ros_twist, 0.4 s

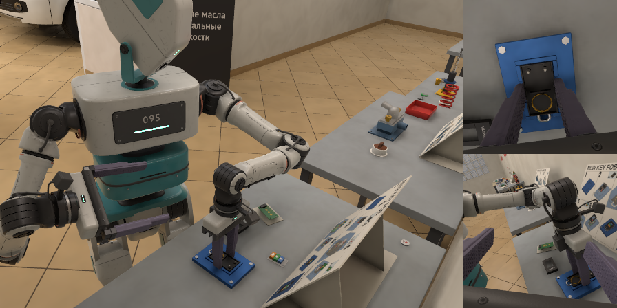R 382 -91 268, -9 98 -17, 90 0 -43, 128. L 430 83 24, 0 1 -100, 33 -94 0, 41. Base. Camera 1034 -312 788, -72 47 -52, 51 86 7

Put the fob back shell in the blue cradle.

right_twist: {linear: {x: 0.000, y: 0.000, z: 0.000}, angular: {x: 0.00, y: 0.00, z: 0.00}}
right_gripper: {position: 0.128}
left_twist: {linear: {x: 0.000, y: 0.000, z: 0.002}, angular: {x: 0.00, y: 0.00, z: 0.00}}
left_gripper: {position: 0.052}
cmd_vel: {linear: {x: 0.000, y: 0.000}, angular: {z: 0.000}}
